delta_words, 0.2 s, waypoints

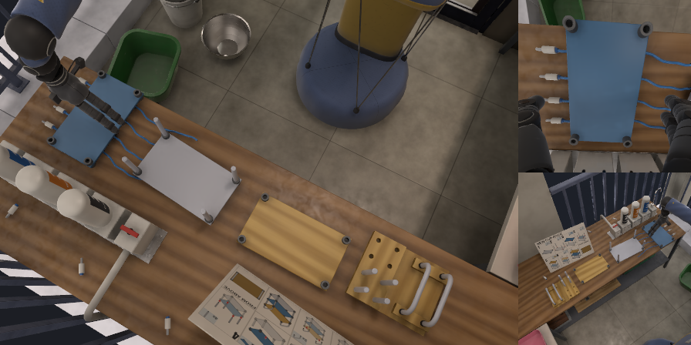R -503 1032 498, 0 100 -1, 87 -1 -49, 152, tips 0 -108 166, 15 106 168, -15 107 168. Base. Camera 1112, 0 96 28, 100 0 0

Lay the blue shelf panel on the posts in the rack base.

R down 3 tipaway 0t500502501i500499501m500498501 B500500500
